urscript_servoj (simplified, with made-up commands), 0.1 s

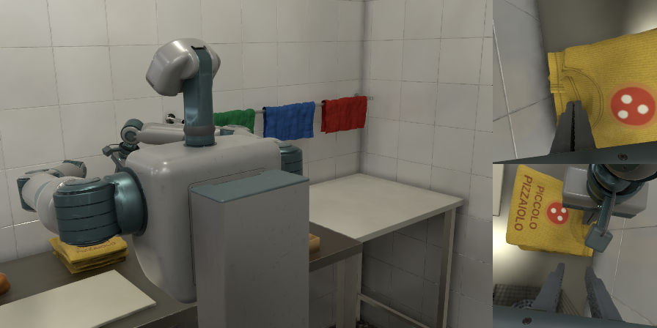R joints 88 26 -82 80 74 -77 -37, 799 -118 208, 38 13 -92, 93 -1 38, 37. L joints 82 0 -89 38 76 -65 -53, 874 4 83, 34 -10 -94, -94 2 -34, 2. Torso joints 806. Base. Camera -773 527 710, 77 -60 -24, -62 -78 -2
right: servoj([1.5375, 0.4578, -1.4345, 1.3934, 1.2839, -1.3423, -0.6405])
right: rq_move(182)
left: servoj([1.4367, 0.0062, -1.5487, 0.6573, 1.3325, -1.1382, -0.9174])
left: rq_move(251)
set_torso([0.806])
set_base([0.000, 0.000, 0.0000])

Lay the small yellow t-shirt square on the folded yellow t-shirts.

left: servoj([1.4378, 0.0315, -1.5527, 0.7099, 1.3102, -1.1084, -0.8902])
left: rq_move(244)
set_base([0.000, 0.000, 0.0002])
